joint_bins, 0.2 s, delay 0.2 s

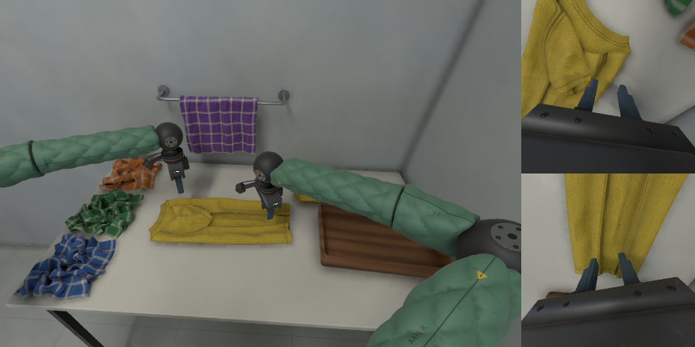R joints 115 53 -117 112 -85 75 -59, 746 -285 85, 11 -1 -99, 90 42 10, 36. L joints 98 28 -97 89 100 -88 -4, 836 38 92, -5 0 -100, 91 42 -4, 36. Torso joints 486. Base. Camera 146 -283 745, 77 3 -64, 5 -100 2

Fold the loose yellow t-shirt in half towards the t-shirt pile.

129 118 130 135 123 126 124 91 129 130 127 130 127 129 145 91 127 128 128 128
